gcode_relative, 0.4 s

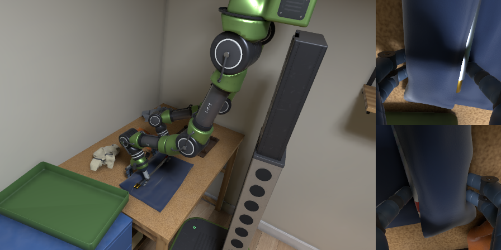R 410 -60 26, 9 -2 -100, 99 -13 9, 65, tips 0 -41 146, 12 40 147, -12 40 147. L 433 157 25, 10 -2 -100, -99 14 -10, 66, tips 0 43 145, 12 -40 146, -12 -41 146. Base. Camera -36 956 939, 25 -81 -52, -92 -37 13

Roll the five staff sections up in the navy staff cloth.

T1 G91 G1 X-5.3 Y0.5 Z5.7 A-0.5 B-5.1 C0.0 S80.1
T1 M100 (thumb) 0.0 -9.7 -0.5
T1 M100 (index) 0.0 9.3 0.1
T1 M100 (middle) 0.0 9.4 -0.4
T2 G91 G1 X-4.4 Y1.3 Z5.1 A-0.4 B-3.9 C0.2 S73.2
T2 M100 (thumb) 0.0 13.2 0.5
T2 M100 (index) 0.0 -12.0 0.5
T2 M100 (middle) 0.0 -13.4 0.1
